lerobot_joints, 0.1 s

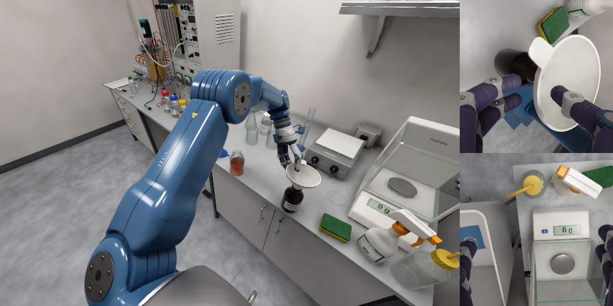R joints 136 0 45 0 -89 -90, 662 -225 337, 1 0 -100, 0 100 0, 126, tips 0 -75 146, 12 74 147, -12 74 147. L joints 128 12 65 25 -82 45, 602 193 188, -21 -57 -79, -39 -69 60, 31, tips 0 24 145, 12 -24 146, -12 -23 146. Torso joints 656. Camera 138 58 645, 53 52 -67, 69 -72 -1
{"right_j1.pos": 135.8, "right_j2.pos": 0.0, "right_j3.pos": 44.9, "right_j4.pos": 0.0, "right_j5.pos": -89.1, "right_j6.pos": -90.1, "right_grip.pos": 100, "right_thumb_x.pos": 0.0, "right_thumb_y.pos": -74.9, "right_thumb_z.pos": 145.6, "right_index_x.pos": 11.5, "right_index_y.pos": 73.6, "right_index_z.pos": 146.7, "right_middle_x.pos": -11.5, "right_middle_y.pos": 73.6, "right_middle_z.pos": 146.7, "left_j1.pos": 128.0, "left_j2.pos": 12.1, "left_j3.pos": 65.4, "left_j4.pos": 25.2, "left_j5.pos": -81.5, "left_j6.pos": 45.3, "left_grip.pos": 24, "left_thumb_x.pos": 0.0, "left_thumb_y.pos": 24.2, "left_thumb_z.pos": 145.1, "left_index_x.pos": 11.5, "left_index_y.pos": -23.9, "left_index_z.pos": 146.0, "left_middle_x.pos": -11.5, "left_middle_y.pos": -23.2, "left_middle_z.pos": 146.4, "t1.pos": 655.9}

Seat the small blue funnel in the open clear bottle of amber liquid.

{"right_j1.pos": 135.8, "right_j2.pos": 0.0, "right_j3.pos": 44.9, "right_j4.pos": 0.0, "right_j5.pos": -89.1, "right_j6.pos": -90.0, "right_grip.pos": 100, "right_thumb_x.pos": 0.0, "right_thumb_y.pos": -74.9, "right_thumb_z.pos": 145.6, "right_index_x.pos": 11.5, "right_index_y.pos": 73.6, "right_index_z.pos": 146.8, "right_middle_x.pos": -11.5, "right_middle_y.pos": 73.6, "right_middle_z.pos": 146.8, "left_j1.pos": 128.0, "left_j2.pos": 12.5, "left_j3.pos": 64.3, "left_j4.pos": 24.9, "left_j5.pos": -82.5, "left_j6.pos": 45.6, "left_grip.pos": 30, "left_thumb_x.pos": 0.0, "left_thumb_y.pos": 30.2, "left_thumb_z.pos": 145.1, "left_index_x.pos": 11.5, "left_index_y.pos": -28.9, "left_index_z.pos": 146.0, "left_middle_x.pos": -11.5, "left_middle_y.pos": -29.2, "left_middle_z.pos": 146.4, "t1.pos": 655.9}
